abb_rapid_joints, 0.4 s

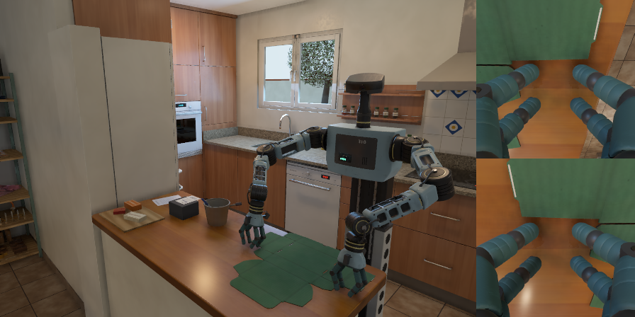R joints 71 35 -93 73 70 -64 -47, 586 -205 959, 21 0 -98, 0 100 0, 29, tips 19 -23 131, 19 23 131, -19 22 131, -19 -22 131. L joints 77 38 -102 74 76 -58 -48, 585 234 959, 21 0 -98, -1 100 0, 29, tips 19 23 131, 19 -23 131, -19 -23 131, -19 23 131. Torso joints 863. Base. Camera 1491 662 1627, -67 -70 -23, -72 69 -1
T_ROB_R: MoveAbsJ [71.3,34.9,-93.0,73.0,70.0,-63.5,-46.7], vmax, fine, tool0;
T_ROB_R: g_MoveTo 29.0;
T_ROB_R: Set_thumb [18.7,-22.6,130.7];
T_ROB_R: Set_index [18.6,22.5,130.6];
T_ROB_R: Set_middle [-18.6,22.5,130.9];
T_ROB_R: Set_ring [-18.6,-22.5,130.9];
T_ROB_L: MoveAbsJ [77.1,38.3,-102.3,74.3,76.3,-58.2,-47.5], vmax, fine, tool0;
T_ROB_L: g_MoveTo 29.5;
T_ROB_L: Set_thumb [18.5,22.9,131.0];
T_ROB_L: Set_index [18.6,-22.7,131.1];
T_ROB_L: Set_middle [-18.6,-23.0,131.3];
T_ROB_L: Set_ring [-18.6,22.9,131.3];
Set_torso [862.7];
Set_base [0.0,0.0,0.0];

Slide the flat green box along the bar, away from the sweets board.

T_ROB_R: MoveAbsJ [70.8,42.1,-95.2,86.9,66.0,-63.6,-38.6], vmax, fine, tool0;
T_ROB_R: g_MoveTo 30.1;
T_ROB_R: Set_thumb [18.9,-22.9,130.9];
T_ROB_R: Set_index [18.6,23.4,130.7];
T_ROB_R: Set_middle [-18.6,22.9,131.0];
T_ROB_R: Set_ring [-18.6,-22.8,131.0];
T_ROB_L: MoveAbsJ [77.1,45.7,-104.0,88.6,70.5,-58.5,-39.0], vmax, fine, tool0;
T_ROB_L: g_MoveTo 29.9;
T_ROB_L: Set_thumb [18.6,23.2,131.1];
T_ROB_L: Set_index [18.6,-23.2,131.3];
T_ROB_L: Set_middle [-18.6,-23.2,131.3];
T_ROB_L: Set_ring [-18.6,23.2,131.3];
Set_base [-0.1,0.1,0.0];
